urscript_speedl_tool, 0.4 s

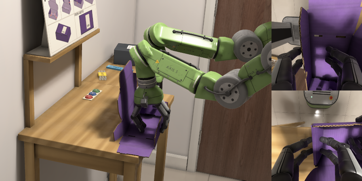R 94 636 1502, -1 100 -6, -22 -6 -97, 17, tips 18 -18 144, 18 15 143, -18 15 144, -18 -17 144. L 95 655 1359, 18 98 2, -96 17 22, 49, tips 19 32 146, 18 -33 146, -18 -33 147, -18 33 147. Base. Camera 1498, 2 36 93, 100 -6 0

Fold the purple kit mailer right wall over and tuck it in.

speedl(in_tool([0.000, -0.007, 0.028, 0.11, -0.01, -0.01]), a=5) # right
rq_move(250) # right
set_thumb([0.000, 0.013, -0.003]) # right
set_index([0.000, -0.007, -0.001]) # right
set_middle([0.000, -0.006, -0.001]) # right
set_ring([0.000, 0.014, -0.002]) # right
speedl(in_tool([0.000, 0.000, 0.000, 0.00, 0.00, 0.00]), a=5) # left
rq_move(145) # left
set_thumb([-0.002, 0.000, 0.001]) # left
set_index([0.000, 0.000, 0.000]) # left
set_middle([0.000, 0.000, 0.000]) # left
set_ring([0.000, 0.000, 0.000]) # left
set_base([0.000, 0.000, 0.000])
